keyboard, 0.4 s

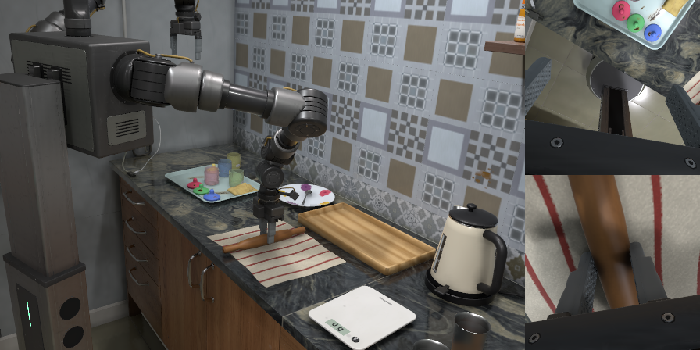R 40 699 1365, 0 100 0, 53 0 -85, 32. L -276 204 1839, 0 100 0, 80 0 -60, 110. Camera 724, 1 34 94, 100 -4 0

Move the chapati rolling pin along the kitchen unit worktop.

R> z19
